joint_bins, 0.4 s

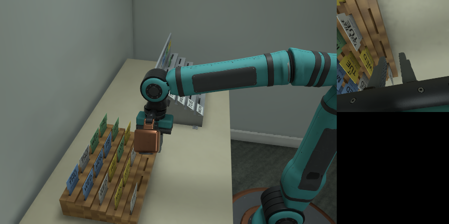R joints -1 -9 112 7 76 -87, 561 34 165, 0 12 -99, -100 6 1, 24. Base. Camera 473 739 812, 5 -82 -58, -99 -9 4

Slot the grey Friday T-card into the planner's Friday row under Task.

99 142 120 127 118 156 57 128 128 128
